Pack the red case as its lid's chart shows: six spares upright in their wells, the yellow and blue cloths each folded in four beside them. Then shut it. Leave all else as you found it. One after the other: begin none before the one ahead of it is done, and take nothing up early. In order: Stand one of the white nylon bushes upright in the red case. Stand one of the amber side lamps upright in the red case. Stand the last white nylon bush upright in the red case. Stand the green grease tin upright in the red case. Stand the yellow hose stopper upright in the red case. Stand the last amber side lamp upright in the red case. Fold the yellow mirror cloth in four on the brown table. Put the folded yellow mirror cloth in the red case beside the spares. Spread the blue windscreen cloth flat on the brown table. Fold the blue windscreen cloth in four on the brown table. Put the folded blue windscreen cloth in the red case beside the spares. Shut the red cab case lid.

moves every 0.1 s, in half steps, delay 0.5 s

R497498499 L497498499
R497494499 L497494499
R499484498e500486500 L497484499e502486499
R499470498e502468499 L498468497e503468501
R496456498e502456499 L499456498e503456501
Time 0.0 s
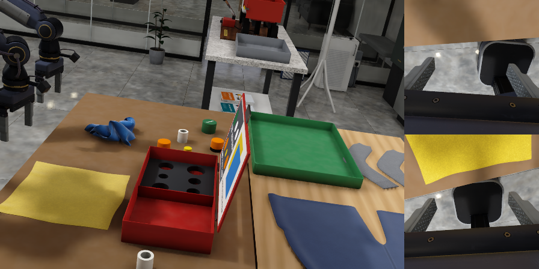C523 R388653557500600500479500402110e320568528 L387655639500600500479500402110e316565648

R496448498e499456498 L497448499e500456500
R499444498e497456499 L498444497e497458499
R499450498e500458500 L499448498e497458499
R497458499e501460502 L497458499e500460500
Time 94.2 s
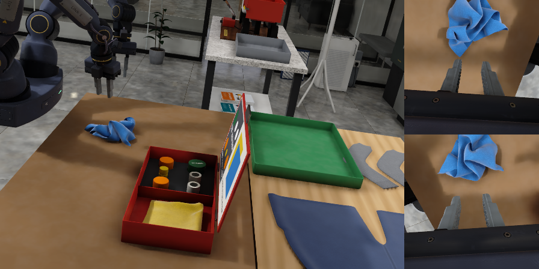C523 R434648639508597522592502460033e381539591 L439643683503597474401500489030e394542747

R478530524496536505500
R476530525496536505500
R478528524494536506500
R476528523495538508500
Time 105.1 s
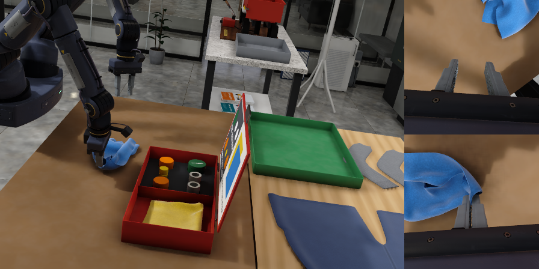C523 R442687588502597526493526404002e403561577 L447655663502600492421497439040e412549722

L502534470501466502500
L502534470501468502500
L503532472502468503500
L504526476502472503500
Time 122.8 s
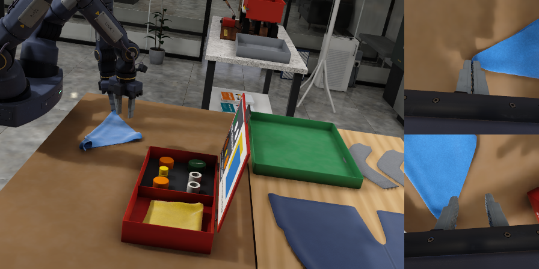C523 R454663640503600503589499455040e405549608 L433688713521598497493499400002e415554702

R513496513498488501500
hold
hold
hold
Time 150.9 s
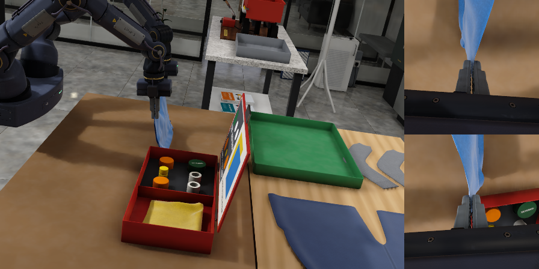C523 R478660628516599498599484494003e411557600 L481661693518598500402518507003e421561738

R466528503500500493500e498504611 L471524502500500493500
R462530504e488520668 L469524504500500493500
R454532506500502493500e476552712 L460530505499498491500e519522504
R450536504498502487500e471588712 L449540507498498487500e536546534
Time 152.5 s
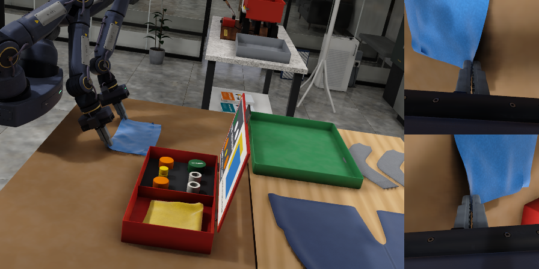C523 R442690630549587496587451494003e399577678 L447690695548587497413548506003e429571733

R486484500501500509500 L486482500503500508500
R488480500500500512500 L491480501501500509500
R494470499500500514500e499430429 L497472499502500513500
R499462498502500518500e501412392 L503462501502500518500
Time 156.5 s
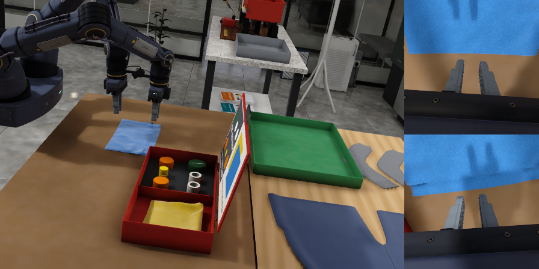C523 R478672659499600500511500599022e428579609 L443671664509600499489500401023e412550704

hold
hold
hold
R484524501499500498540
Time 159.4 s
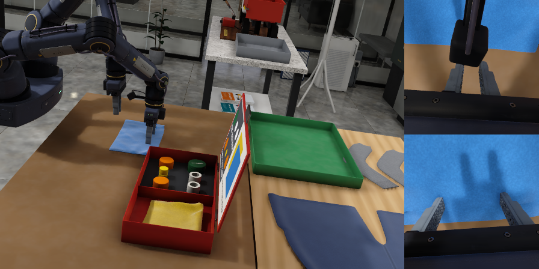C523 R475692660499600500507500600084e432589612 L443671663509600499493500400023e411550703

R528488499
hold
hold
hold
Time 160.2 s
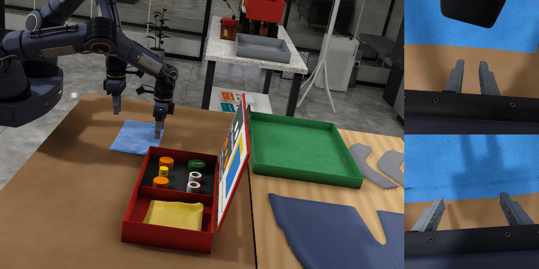C523 R483686660499600500507500600084e432590613 L443671663509600499493500400023e411550703

R498516501 L513562498e533548474
R497510502 L503548501e521536477
R497504499 L498528501e512522485
R498502501 L498514501e507514493
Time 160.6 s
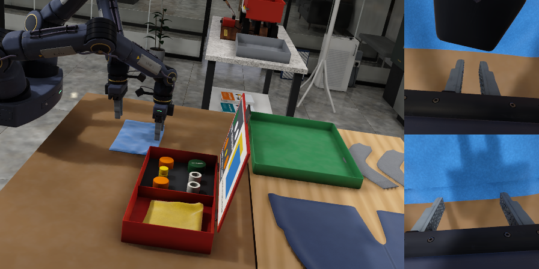C523 R483688660500600500507500600084e432591613 L445677663508600499493500400023e415554701

L500504500e503506498
Le503504501
hold
hold
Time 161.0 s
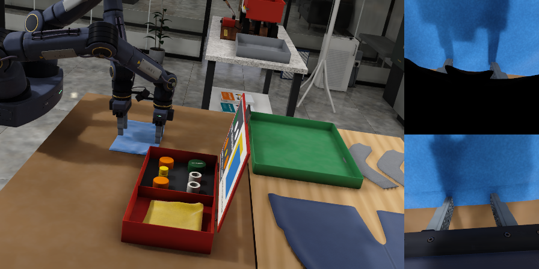C523 R483692660500600500507500600055e433593614 L449690662508600499493500400056e422564695

R497502499500500500490 L498502501500500500490
R497502499500500500490 L498502501500500500490
R497502499500500500490 L497500499500500500490
hold
hold
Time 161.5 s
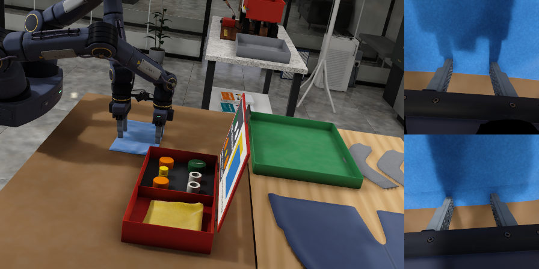C523 R483692660501600500507500600055e433594614 L449692662508600499493500400056e422565694

R498502501500500500490 L498502501500500500490
R498502501500500500490 L498502501500500500490
R497502499500500500490 L498500501500500500490
L498500501500500500490
R497502499500500500490 L497502502500500500490
R498502501500500500490 L497502502500500500490
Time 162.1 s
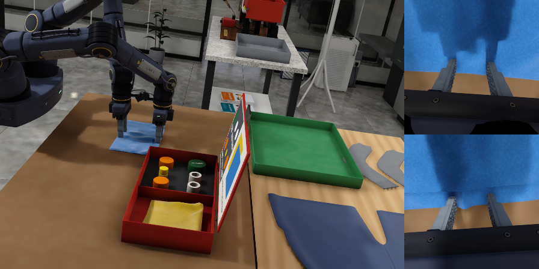C523 R483692660501600500507500600045e433594614 L449692662508600499493500400039e422565694

R498502501500500500490 L497500499500500500492
R498502501500500500490 L497502499500500500492
R497502499500500500490 L498502501500500500495
R497502499500500500492 L497500502
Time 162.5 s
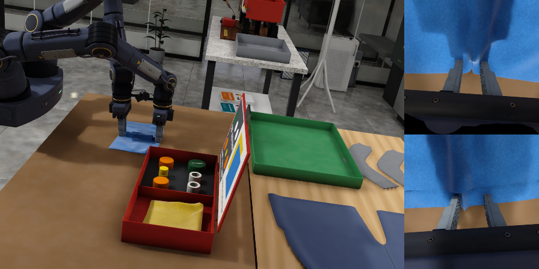C523 R483692660501600500507500600030e433594614 L449692662508600499493500400020e422565694

R497502499500500500495
hold
hold
hold
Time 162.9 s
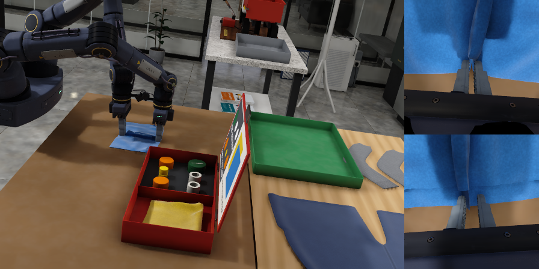C523 R483692660500600500507500600010e433594614 L449692662509600499493500400004e422565694

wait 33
R498468501e497490492 L497468502
R498432501 L498432501
R499404498 L497402499
R496396498500502500500 L496396501
R496404493502510499500 L498408504503510501500
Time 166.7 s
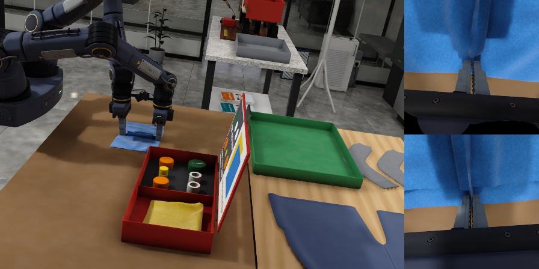C523 R483692660500600500507500600003e433593614 L449692662509600499493500400003e422565694

R493428486504520499500 L499432510506522498500
R492446477507530500500 L500448512506530498500
R490456473507534500500 L499456513509534499500
R488462474508536497500 L501464516509536499500
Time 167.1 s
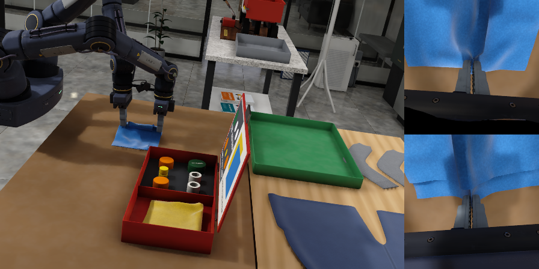C523 R483681660501600500507500600003e431587612 L449680662509600499493500400003e418557700

R486468475508538497500 L501468516508536497500
R484470475508538497500 L503470515508536497500
R484472475508536497500 L504470514508538495500
R482474476507536496500 L506474513508536495500e496496524
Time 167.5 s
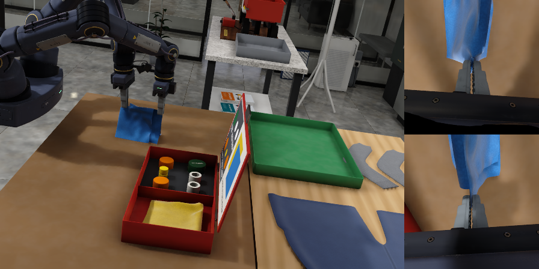C523 R482664657501600503521496598003e426576607 L449664664510600501479503402003e411549708

R480476477507538496500 L506478513507538496500e496498524
R479478478506538494500 L508480512507538496500e496496519
R480480480506536494500 L508480509506536494500
R478482481506536494500 L511484510506536494500
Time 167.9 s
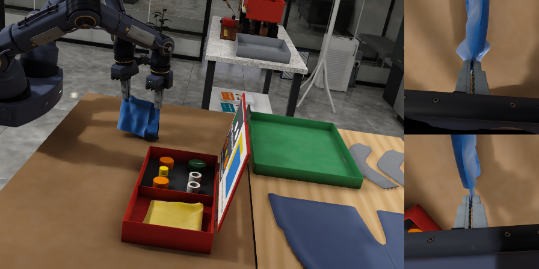C523 R480657651505600508547490588003e420568600 L450657667512599504454509412003e409546713

R476486482506536494500 L513486508505536492500
R475486483506536494500 L512488507505536492500
R475488483503536493500 L512488507505538492500
R474490486503538493500 L512490504505538492500
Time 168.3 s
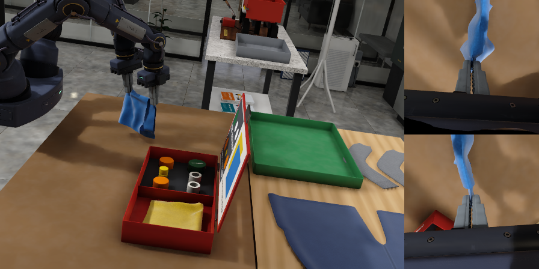C523 R476652646511599511568484571003e413561596 L451652670517598505432515429003e407545718

R472492487503538493500 L514492503502538492500
R472494487502538492500 L516494502502536492500
R473494489502536492500 L514494500502536492500
R473496491502536492500 L515496497502536492500
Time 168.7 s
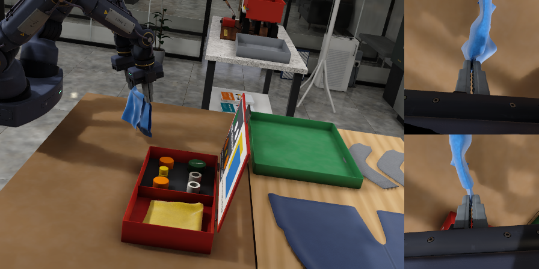C523 R471649642519598511584478550003e406553594 L454649671523597504416522450003e406544721

R473496491502536492500 L515496497501536490500
R477498494500530493500 L512498500500530493500
R482498495499522496500 L508498497499524496500
R489498498501514497500
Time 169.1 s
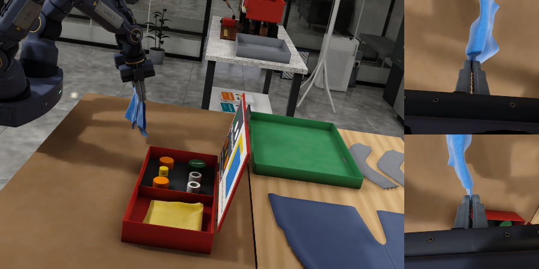C523 R466647639527596507593472524003e398547596 L458647672529596499407527475003e406544725

L500498500
hold
hold
hold
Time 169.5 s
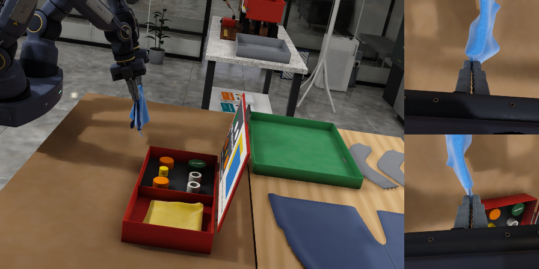C523 R461647637533594500594467500003e393542601 L461647671533594492406533500003e406545728

hold
hold
hold
B500499500
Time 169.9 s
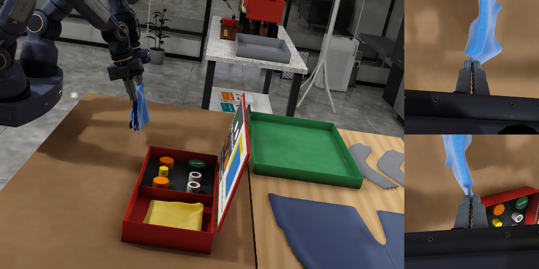C523 R460647637534594498594466494003e392541602 L462646671533594490406534505003e406545729

B500494500
B500486500
L498498497502502499500 B500477500
B500469500
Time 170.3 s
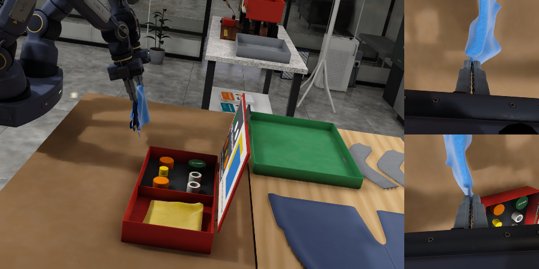C523 R460647637534594498594466494003e392541602 L462647671533594490406534505003e406545729

B500461500
B500454500
B500448500
B500442499
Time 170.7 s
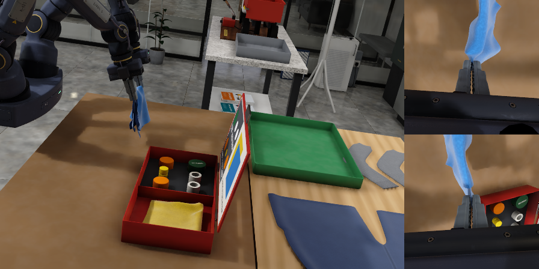C523 R460647635534594498594466495003e391541599 L462647669533594489406534504003e406545727

B500438499
B500434500
B500431500
B500429499
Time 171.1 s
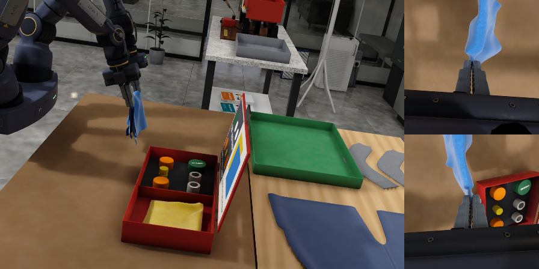C523 R459647618534594498594466494003e390541583 L461646653533594490406534506003e405545711

B500427500
B500430500
B499429500
B499432499
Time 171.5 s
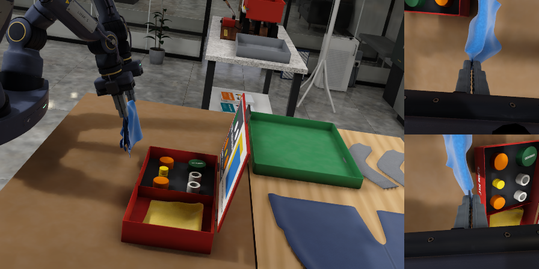C523 R457647592534594498594466494003e389541557 L459646626533594490406534506003e404545684

B500435499
B501439500
B500445500
B500452500
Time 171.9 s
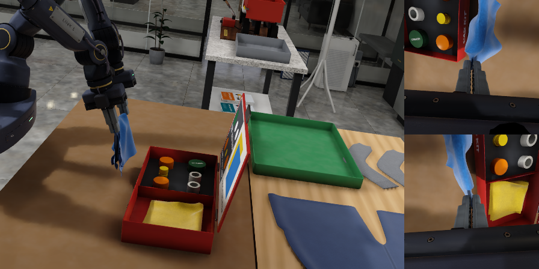C523 R455647561534594498594466494003e387541526 L457646595533594490406534506003e402545653

B500458500
B500464500
B500472499
B500481500
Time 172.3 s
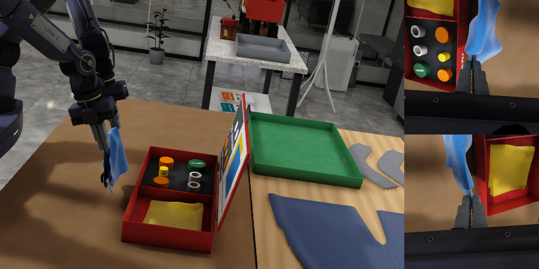C523 R453647533534594498594466494003e385541498 L455646567534594490406534506003e400545625

B500489500
hold
hold
hold
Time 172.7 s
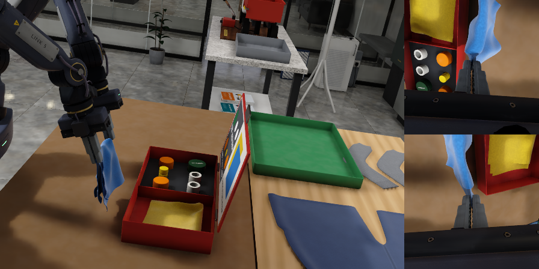C523 R452647514534594498594466494003e384541479 L454646548533594490406534506003e399545607

hold
hold
hold
hold
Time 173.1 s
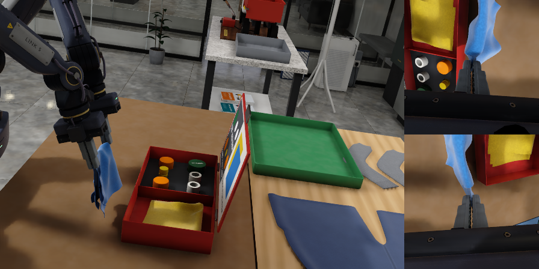C523 R452647508534594498594466494003e383541474 L454646543533594490406534506003e398545601

hold
hold
R529506500499500498500 L530508502499500498500
R563516502499500496500 L563518502499500496500
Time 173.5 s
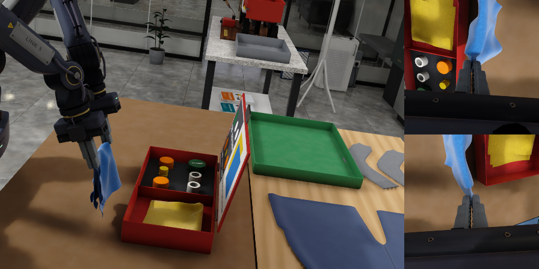C523 R452647509534594498594466494003e383541474 L454646543533594490406534506003e398545601

R588530500 L588530500499500496500
R596538497499498496500 L596536497499500496500
R589544497 L589542497
R582546497500500500500 L582546497
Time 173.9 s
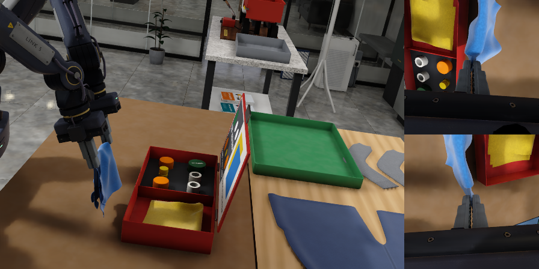C523 R452647509534594498594466494003e383541474 L454646543533594490406534506003e398545601

R574548497 L574548497500500500500
R570550497 L570550497
R570550497500500500500 L570550497500500500500
R572550496 L572550496500500500500
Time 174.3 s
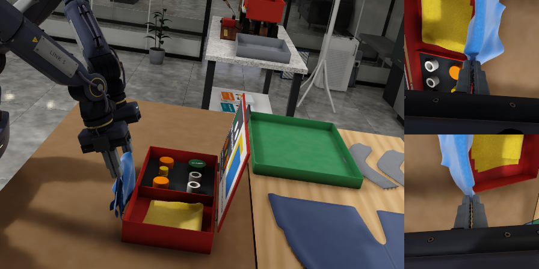C523 R469652509536593498593464495003e395549477 L471652543535593489407536506003e408553599

R571550495501500502500 L571550495
R567548497 L567548497500500500500
R564544496501500497500 L564542496499500498500
R561538498498500494500 L561538498499500496500
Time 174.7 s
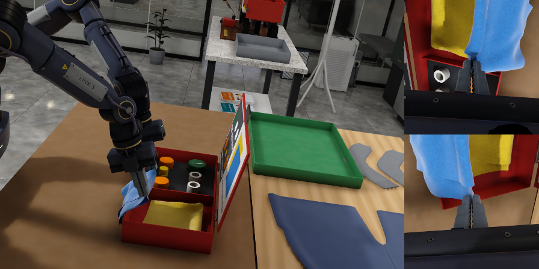C523 R486663508536593498593464494003e409562479 L487663542535593490407535506003e420566595

R549528499498500494500 L549530499
R538520499 L538522499499500496500
R521510499499500496500 L519510500499500496500
R504502499501500497500
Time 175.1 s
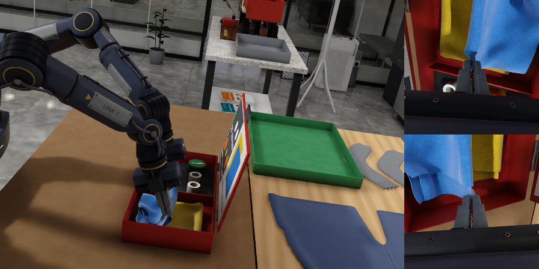C523 R501674507534594498594466494003e419579480 L503674541534594490406534505003e428583591

hold
hold
hold
hold
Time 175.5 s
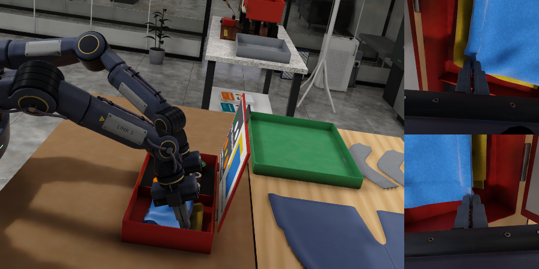C523 R513682506536593498593464495003e424592484 L515682541536593489407536505003e432597586

R504492499500500500527 L504492499500500500527
R510488501 L511486498
R512486500 L513484498
R513484501 L512484500
R510480501499500498500 L510478501
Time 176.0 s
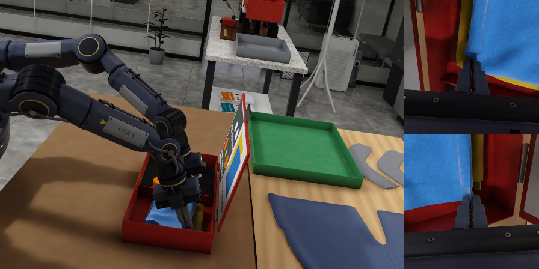C523 R514682506537593498593463495003e425593484 L515682541537592489407537505003e432597586

R507476500 L507470500
R499462496 L496456505
R488446493 L484438508
R467432493 L460424512
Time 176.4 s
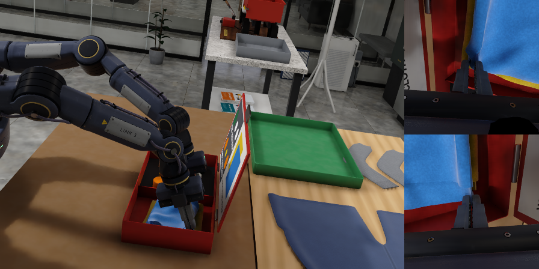C523 R516680506537593498593463495003e425594485 L518680541536593489407537505016e432599584

R447428492 L442420514499498498500e474414548
R436426487507502503500 L448424512492492495500
R436436479512506507500 L465440509484486494500
R440444467521510510500 L480450506480478491500
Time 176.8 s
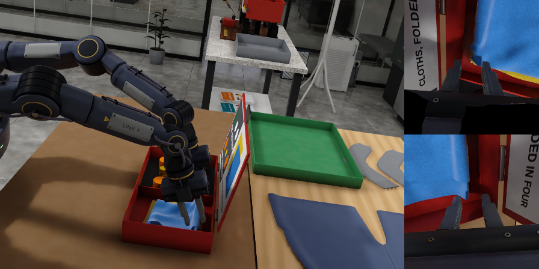C523 R518675506537593498593462495030e425593485 L519674541536593489407537505030e432597584

R444454465528512513500 L489456505477476491500
R445456460529514515500 L492454503473474489500
R448456460529516515500 L494454506473474489500
R449456459530516514500 L493454507475476488500
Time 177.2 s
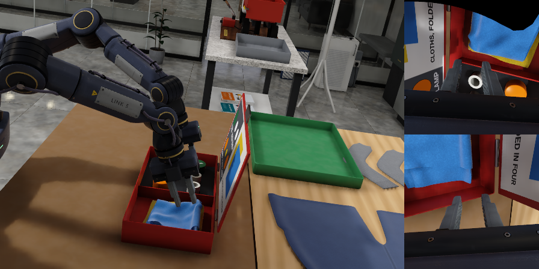C523 R508661504537593499593463494030e418577479 L510658543539591488408539502030e427579593

R449456459530514514500 L493454504475476488500
R449456459531514515500 L494454506476474489500
R450456461529514515500 L495452508476474489500
R456462466525512512500 L494452506475474488500
